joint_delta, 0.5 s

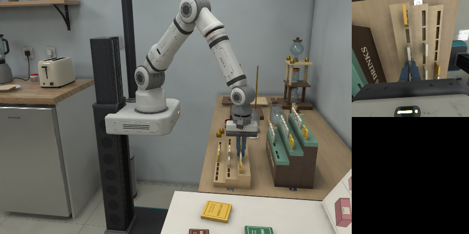R joints 35 39 109 0 31 -125, 480 -289 76, 0 0 -100, -100 0 0, 5. Torso joints 541. Base. Camera 445 -1396 577, -18 93 -31, 98 18 -3

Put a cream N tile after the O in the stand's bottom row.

R498463497500539502495 B500500500
